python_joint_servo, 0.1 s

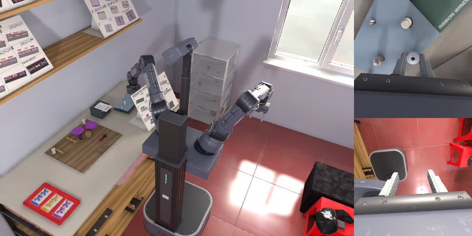R joints -16 -11 -29 112 -26 75 -6, 297 -365 306, 0 0 -100, -1 -100 0, 62. L joints 36 40 -29 81 11 46 -22, 344 610 65, 0 0 -100, 65 -76 0, 27. Torso joints 536. Base. Camera -1192 -511 1441, 69 33 -64, 46 -89 4
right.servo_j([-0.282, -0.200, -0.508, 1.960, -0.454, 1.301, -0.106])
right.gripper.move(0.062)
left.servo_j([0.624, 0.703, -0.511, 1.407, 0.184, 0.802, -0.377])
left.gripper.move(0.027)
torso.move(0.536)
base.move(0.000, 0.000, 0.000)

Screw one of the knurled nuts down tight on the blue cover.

left.servo_j([0.630, 0.714, -0.507, 1.408, 0.188, 0.788, -0.379])
left.gripper.move(0.016)
